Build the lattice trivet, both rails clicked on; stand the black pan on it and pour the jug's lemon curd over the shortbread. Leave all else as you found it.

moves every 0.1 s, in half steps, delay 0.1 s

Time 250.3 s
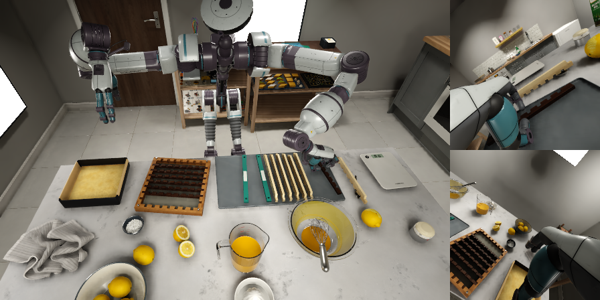C544 R394638450500600500510500401119t521486652i530630654m506630655e330646551 L616724448525597504405525484010t524463633i526420635m509446593e646632518

L496492491500498504500
L497492473497496510500
L496496454495494518500
L495500444494492522500e495502493
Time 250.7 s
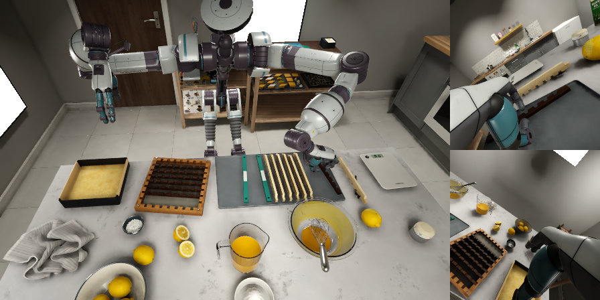C544 R394638450500600500510500401119t521486652i530630654m506630655e330646550 L615723444520598503404520482010t524463633i526420635m509446593e645632518

L495502444494492522500e493502492
L496502459495494518500e495506493
L498504476496496511500e497502496
L500504491e500502500
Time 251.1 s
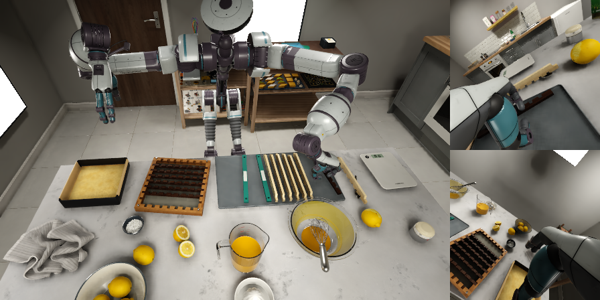C544 R394639450500600500510500401119t521486652i530630654m506630655e330646550 L613724434505600501403505476010t524463633i526420635m509446593e644633516

L500500496499500502500
hold
L500500500
L500498500
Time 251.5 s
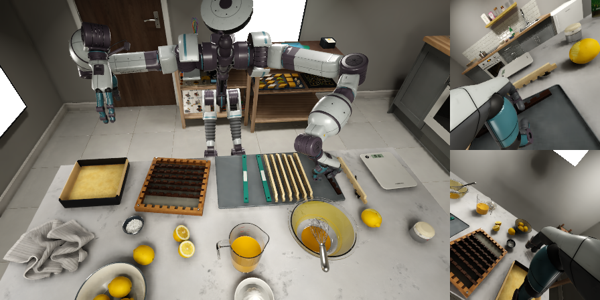C544 R394638450500600500510500401119t521486652i530630654m506630655e330646551 L613724433504600501403504476010t524463633i526420635m509446593e644633515

L500488500
L502476501
L503454504501500498500
L507440508500502496500
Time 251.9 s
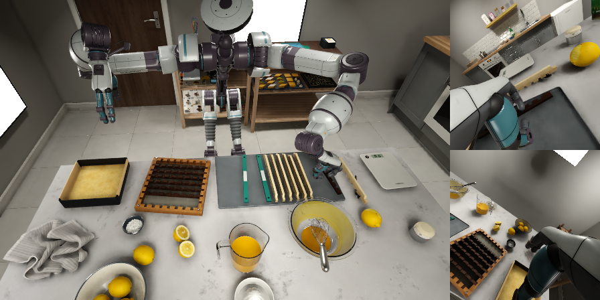C544 R394638450500600500510500401119t521486652i530630654m506630655e330646551 L614720433504600501403504476010t524463633i526420635m509446593e644632516

L517444519503502490500e508470518
L529462530504502484500
L539494538507502479500
L539526540507502479500
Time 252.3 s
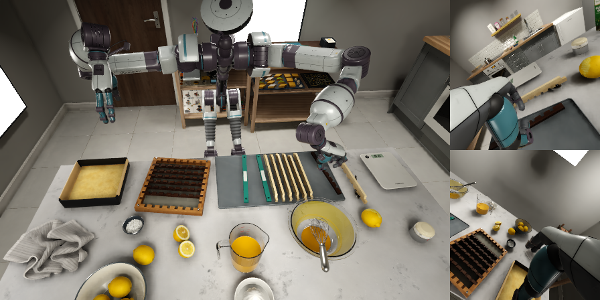C544 R394639450500600500510500401119t521486652i530630654m506630655e330646550 L618710438513599502403513478010t524463633i526420635m509446593e646627520

L533550532505502482500
L522556522503502486500e500516496
L510546510
L501528503
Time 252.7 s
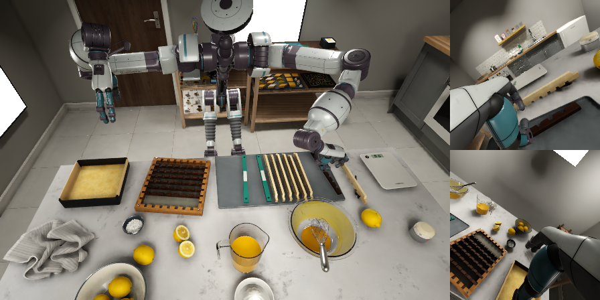C544 R394638450500600500510500401119t521486652i530630654m506630655e330646550 L625720444524597505405525480010t524463633i526420635m509446593e648630521

hold
L500504500
hold
hold
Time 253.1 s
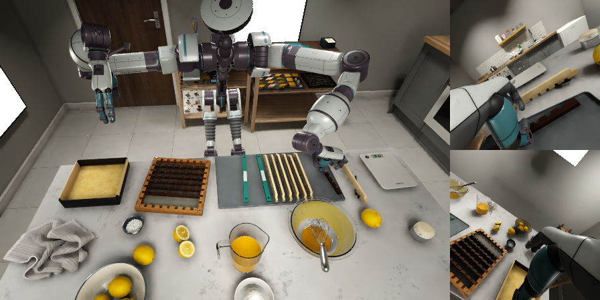C544 R394638450500600500510500401119t521486652i530630654m506630655e330646550 L625722444525597505405525480010t524463633i526420635m509446593e647632520

L500506500
L500512500
L500514500
L500510500
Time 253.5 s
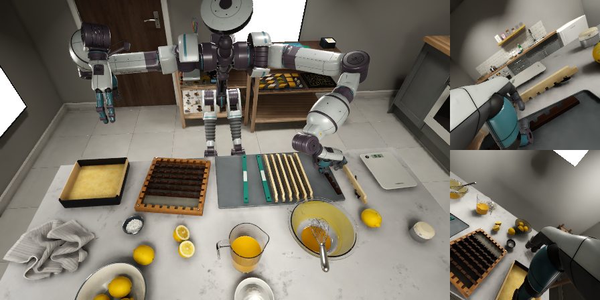C544 R394638450500600500510500401119t521486652i530630654m506630655e330646550 L625724444525597505405525480010t524463633i526420635m509446593e647632520

L496506500
L491506500
L486504497t500502502
L482504495t500503502
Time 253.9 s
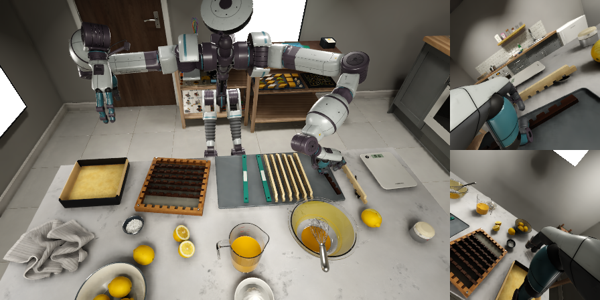C544 R394638450500600500510500401119t521486652i530630654m506630655e330646550 L624725444524597505405525480008t524461632i526420635m509446593e647633519

L482504495t500504502
L481504496t500504502
L480504495t500505502e486498483
L480504495e485496482
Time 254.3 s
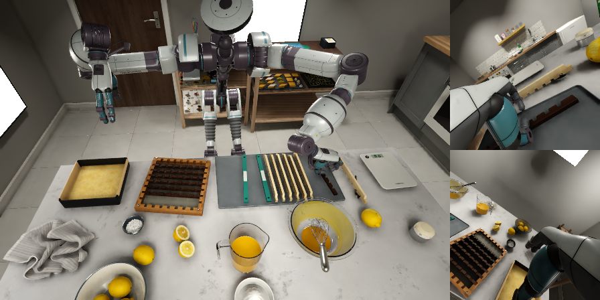C544 R394638450500600500510500401119t521486652i530630654m506630655e330646550 L620724443524597505405525479009t524462632i526420635m509446593e645633517

L484504496t500505503
L490504497
L495502497
L497498496502500501500t500504502
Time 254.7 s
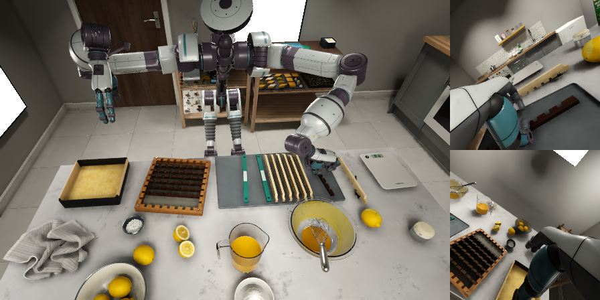C544 R394638450500600500510500401119t521486652i530630654m506630655e330646551 L617724442524597505405525480010t524463633i526420635m509446593e643633514

L497496485500498509500
L493494471495494518500
L489496462493492524500t500500499
L490500460493490526500t500498499
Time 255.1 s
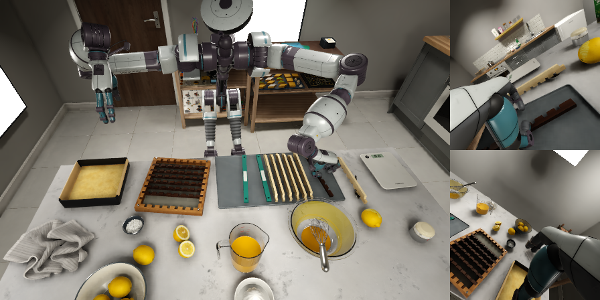C544 R394638450500600500510500401119t521486652i530630654m506630655e330646551 L615723438516599504404516477014t524467635i526420635m509446593e643633515

L493504471494494519500t500497499
L497506485496498511500
L498504495
Le498492499
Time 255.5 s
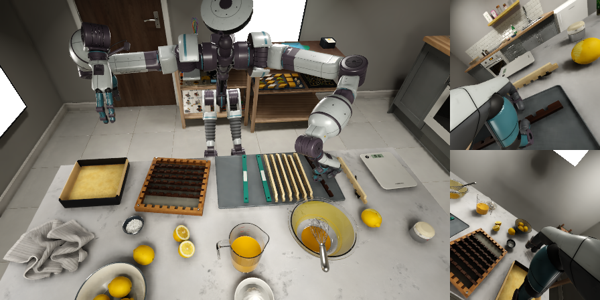C544 R394638450500600500510500401119t521486652i530630654m506630655e330646551 L613724433503600501404503473011t524464634i526420635m509446593e644635515

L500500500500500500500
hold
L500502500
L497500496
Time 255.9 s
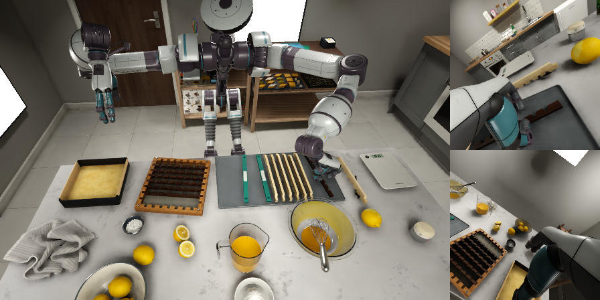C544 R394638450500600500510500401119t521486652i530630654m506630655e330646551 L613724433503600501404503473011t524464634i526420635m509446593e643634515

L494498494
L492498493
L492500493
L496506495
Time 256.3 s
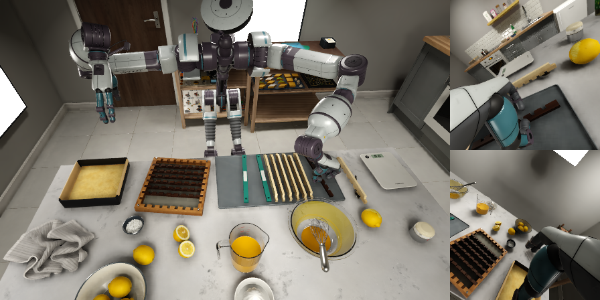C544 R394638450500600500510500401119t521486652i530630654m506630655e330646551 L612724432503600501404503473011t524464634i526420635m509446593e643634514

L498510499
L500512500
L500514500
L500512500
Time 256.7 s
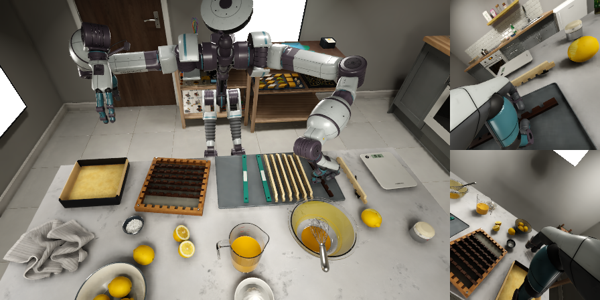C544 R394638450500600500510500401119t521486652i530630654m506630655e330646551 L612726431503600501404503473011t524464634i526420635m509446593e642635513

L500510500
L500506500
hold
L500502500t500501500
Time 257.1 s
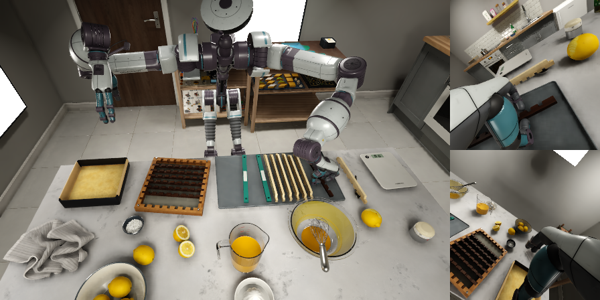C544 R394638450500600500510500401119t521486652i530630654m506630655e330646551 L612728431503600501404503473011t524464634i526420635m509446593e642636513

Lt500499499i500502499m500500499
Lt501496498i501505498m500500496
Lt501489496i502511496
Lt502483493i503516493m500500496
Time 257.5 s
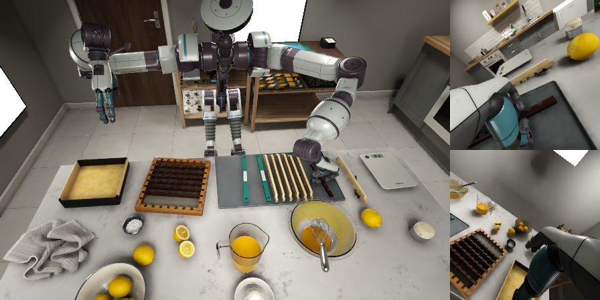C544 R394638450500600500510500401119t521486652i530630654m506630655e330646551 L612728431503600501404503473006t525461632i527423634m509446590e642636513

Lt502484493i503514493m500500496
Lt502484493i503515493m500500496
Li502516493m500500496
Lt501484492i502517492m500500496
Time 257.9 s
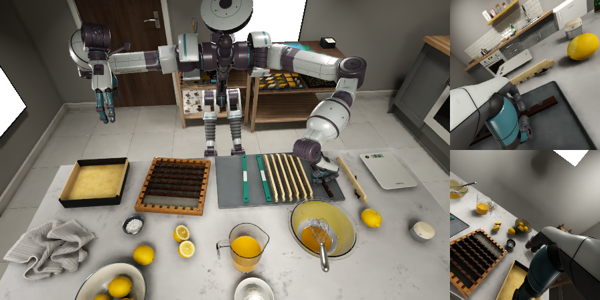C544 R394638450500600500510500401119t521486652i530630654m506630655e330646551 L612728431503600501404503473001t525457632i529426634m509446585e642636513

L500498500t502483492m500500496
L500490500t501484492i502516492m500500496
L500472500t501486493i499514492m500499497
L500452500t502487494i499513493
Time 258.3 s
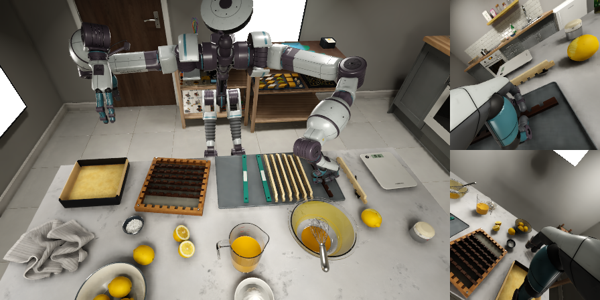C544 R394639450500600500510500401119t521486652i530630654m506630655e330646551 L612726431503600501404503473001t523457633i528426635m509446580e642636513

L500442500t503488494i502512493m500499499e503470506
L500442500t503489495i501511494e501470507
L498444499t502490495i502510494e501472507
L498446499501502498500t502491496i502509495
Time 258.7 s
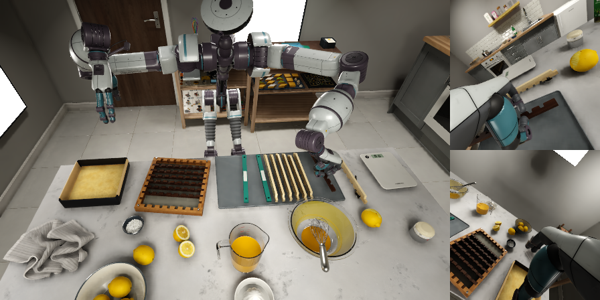C544 R394639450500600500510500401119t521486652i530630654m506630655e330646550 L612715431503600501404503473002t524458633i527427635m509445579e643631515

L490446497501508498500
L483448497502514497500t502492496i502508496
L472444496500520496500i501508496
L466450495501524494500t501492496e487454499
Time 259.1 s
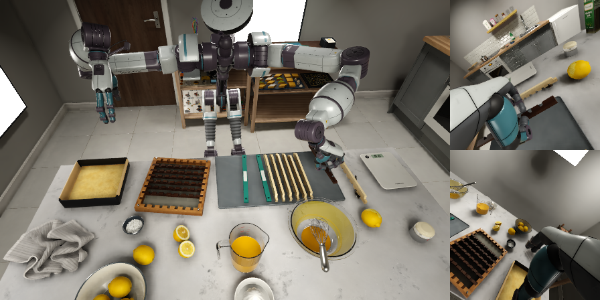C544 R394638450500600500510500401119t521486652i530630654m506630655e330646550 L609703431505600501402505480002t525458633i528427635m509444579e643625516

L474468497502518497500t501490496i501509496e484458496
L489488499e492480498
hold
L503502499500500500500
